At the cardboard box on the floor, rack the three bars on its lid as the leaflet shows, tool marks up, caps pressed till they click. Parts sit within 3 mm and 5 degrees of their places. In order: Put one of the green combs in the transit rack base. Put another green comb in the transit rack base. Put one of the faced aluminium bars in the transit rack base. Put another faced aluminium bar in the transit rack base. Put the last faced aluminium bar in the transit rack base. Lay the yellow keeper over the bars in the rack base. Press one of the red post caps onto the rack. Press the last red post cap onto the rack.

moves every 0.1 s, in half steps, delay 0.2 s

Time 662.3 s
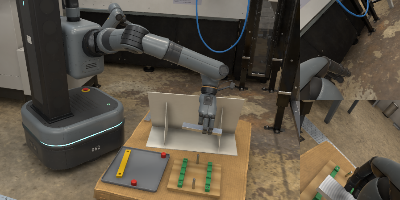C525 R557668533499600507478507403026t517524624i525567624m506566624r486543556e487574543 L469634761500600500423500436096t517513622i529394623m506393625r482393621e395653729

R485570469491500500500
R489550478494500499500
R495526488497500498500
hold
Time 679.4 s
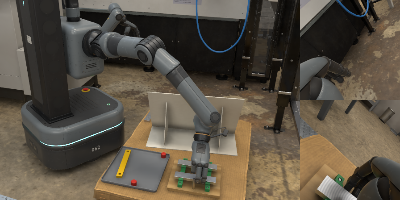C525 R548701504497600500479499402031t516523624i526570625m506570625r486542557e498586548 L469634761500600500423500436096t517513622i529394623m506393625r482393621e395653729

Rt500495499i500505500m500505499r500499504
Rt500496500i500503500r500499505
Rt500498500m500502500r500499505
Rr500499505
R500486500r500499505
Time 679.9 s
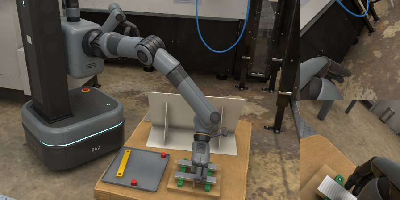C525 R548701504497600500479499402040t516518623i526574625m506575624r487541561e498586548 L469634761500600500423500436096t517513622i529394623m506393625r482393621e395653729

R497464501t501501500
R510444515498500503500t501497500i500504500m500503500
R529436539497500514500
R543434558498500520500
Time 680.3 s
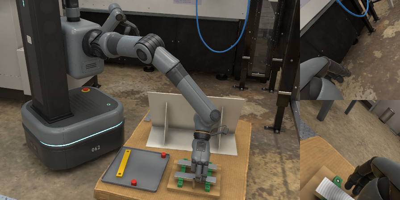C525 R548695505496600499479499402040t517519624i526574625m506575625r487540566e496582547 L469634761500600500423500436096t517513622i529394623m506393625r482393621e395653729

R544432566498498520500
R541428566496498519500
R535424568497498517500
R529422567501496514500
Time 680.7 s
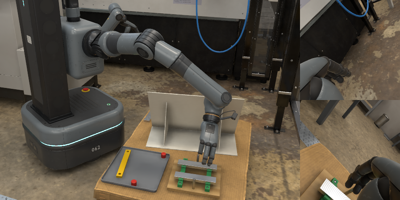C525 R557680517484599497481494402046t517516624i526578625m506578625r487540566e498581549 L469634761500600500423500436096t517513622i529394623m506393625r482393621e395653729

R523420566503496511500
R519418565505494507500
R512418564506494506500
R505416565509494505500
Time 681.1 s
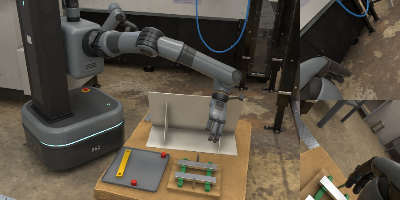C525 R563663531475597497484493401046t517516624i526578625m506578625r487540566e498577550 L469634761500600500423500436096t517513622i529394623m506393625r482393621e395653729

R501418567512492502500
R496420569514490499500
R489424569515488497500
R483432575516486495500
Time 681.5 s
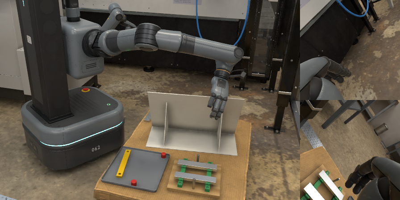C525 R564644545474596502491499400046t517516624i526578625m506578625r487540566e494572549 L469634761500600500423500436096t517513622i529394623m506393625r482393621e395653729

R479442582518484496500
R474458588519484495500
R469474593519484495500e483496490
R467488596518482496500
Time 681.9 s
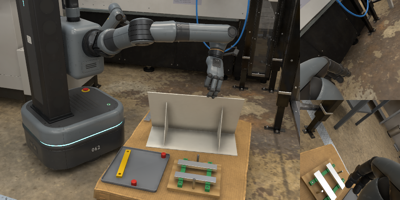C525 R560630563477597511502512401046t517516624i526578625m506578625r487540566e489568547 L469634761500600500423500436096t517513622i529394623m506393625r482393621e395653729

R469502597519482499500
R467514596516484500500
R464526594513486501500
R463536591512486502500
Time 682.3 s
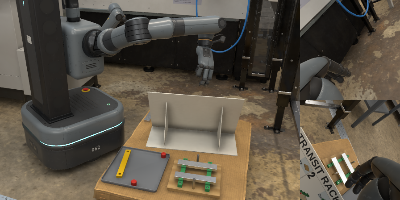C525 R553628584478595521516525404046t517516624i526578625m506578625r487540566e488568546 L469634761500600500423500436096t517513622i529394623m506393625r482393621e395653729

R465542588510486503500
R464548585508486502500
R462552584506486501500
R461554582503486502500
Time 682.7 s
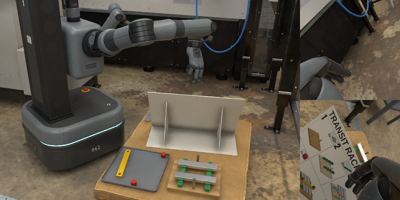C525 R544636605474593525525532409046t517516624i526578625m506578625r487540566e494571549 L469634761500600500423500436096t517513622i529394623m506393625r482393621e395653729

R461556579502484501500
R459558578500484500500
R455560576497484498500e550532546
R455562573496482495500
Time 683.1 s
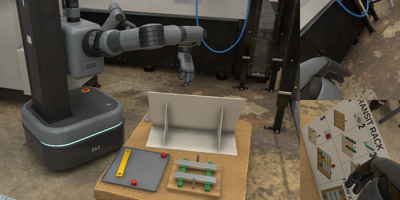C525 R535648623470592524535534413046t517516624i526578625m506578625r487540566e504578556 L469634761500600500423500436096t517513622i529394623m506393625r482393621e395653729

R454562570495480493500
R451566567492476489500
R449568563492474486500
R449566554493472484500
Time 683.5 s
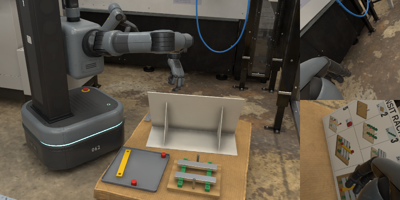C525 R525662638471594516549529418046t517516624i526578625m506578625r487540566e515587569 L469634761500600500423500436096t517513622i529394623m506393625r482393621e395653729

R452562544494468483500
R457558536494468483500
R461554529495468484500
R464550523498468483500
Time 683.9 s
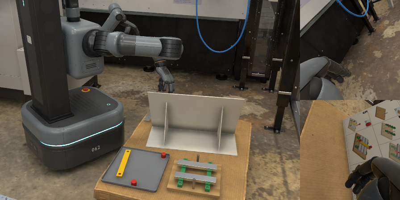C525 R514677649480598505569518430046t517516624i526578625m506578625r487540566e521597584 L469634761500600500423500436096t517513622i529394623m506393625r482393621e395653729

R465546517500466484500
R468544512499466486500
R469542510501466487500
R475536509501470489500
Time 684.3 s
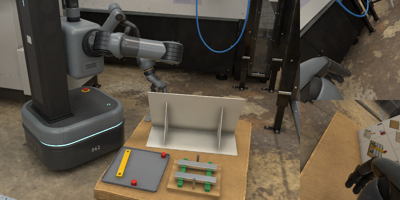C525 R507687654492600500586507450046t517516624i526578625m506578625r487540566e522604593 L469634761500600500423500436096t517513622i529394623m506393625r482393621e395653729

R479528504502478492500
R487518502501486494500
hold
R497500501500498500500
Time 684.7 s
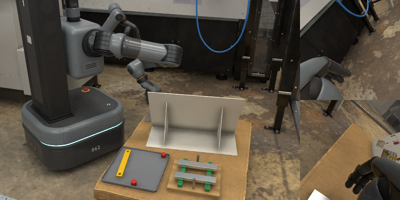C525 R502695655499600500595500468046t517516624i526578625m506578625r487540566e522608597 L469634761500600500423500436096t517513622i529394623m506393625r482393621e395653729

hold
R500500500
R503506506
R505520519
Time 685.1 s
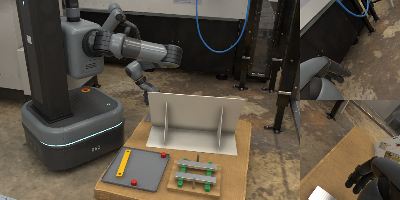C525 R501695655500600500595500470046t517516624i526578625m506578625r487540566e522608597 L469634761500600500423500436096t517513622i529394623m506393625r482393621e395653729

R506532526
R507542524500498500500
R505542519t500506500i500495500m500495500
R502536508
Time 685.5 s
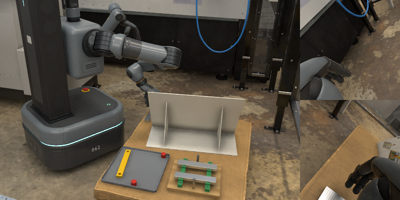C525 R503702660500600499595500470046t517516624i526578625m506578625r487540566e521612602 L469634761500600500423500436096t517513622i529394623m506393625r482393621e395653729

R500522500t500505500i500495500m500495500
R500508500t500504500i500495500m500495500
Rt500504500i500495500m500495500
Ri499495500m500494500
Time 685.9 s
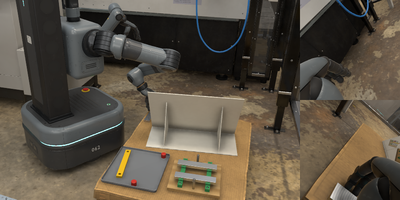C525 R503706661500600500596500471034t517521624i526572625m506572625r487540566e520615604 L469634761500600500423500436096t517513622i529394623m506393625r482393621e395653729

R501504498t500505500i499495500m500494500
Rt500501500i499494500m500500499
Rt501508498i500497499m500496498
Rt502521495i499492497m500491496r500500498
